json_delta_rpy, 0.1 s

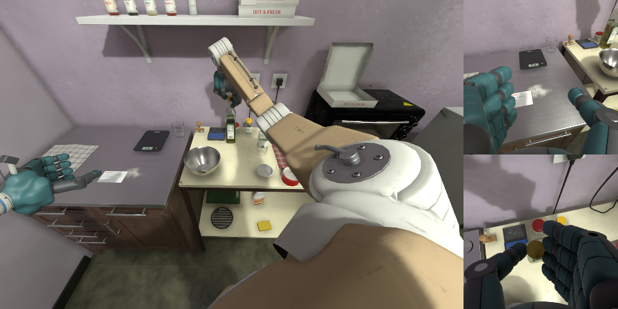R 669 -627 294, 29 -48 -83, -85 -52 0, 24, tips 0 -37 180, 43 13 184, 14 13 184, -14 13 184, -43 13 184. L 747 66 197, 52 -76 -39, -83 -56 -3, 95, tips 0 62 180, 43 -59 183, 14 -59 183, -14 -59 183, -43 -59 183. Camera 83 -61 641, 53 -51 -68, -69 -72 0

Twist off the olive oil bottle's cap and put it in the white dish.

{"right": {"grip": 0.06}}
